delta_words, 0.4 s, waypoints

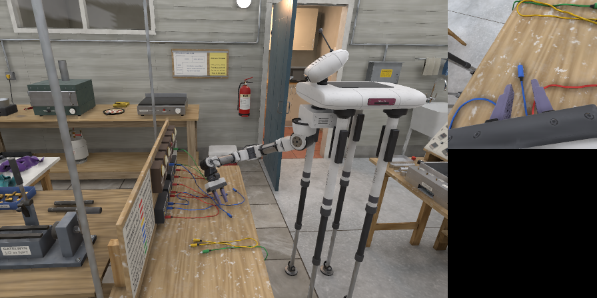R 4 822 1275, 40 76 -51, -79 0 -62, 32. Base. Camera 889, 0 37 93, 100 -1 0

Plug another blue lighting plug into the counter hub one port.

R right 33 down 43 near 33 cw 5 B500500500
